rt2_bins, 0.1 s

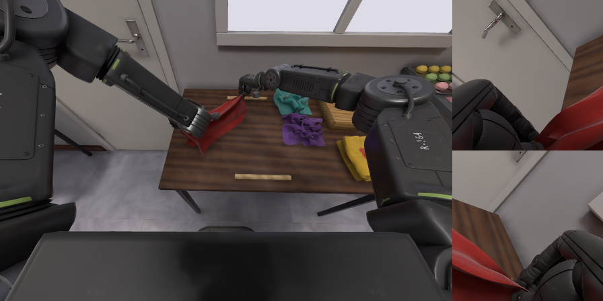R 695 -70 895, 22 17 -96, 72 64 28, 0, tips 13 31 104, 17 42 105, 3 43 106, -11 38 102, -24 40 92. L 513 160 896, 21 18 -96, -75 -60 -28, 0, tips 12 -30 104, 14 -42 105, 3 -42 105, -11 -39 102, -23 -39 92. Base. Head 0 58. Camera 124 0 1334, 53 0 -85, 0 -100 0

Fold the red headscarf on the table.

0 130 130 133 130 126 128 255 128 128 128 128 128 128 128 128 128 128 128 128 128 128 128 130 129 133 130 126 124 255 128 128 128 128 128 128 128 128 128 128 128 128 128 128 128 128 128 128 128 128
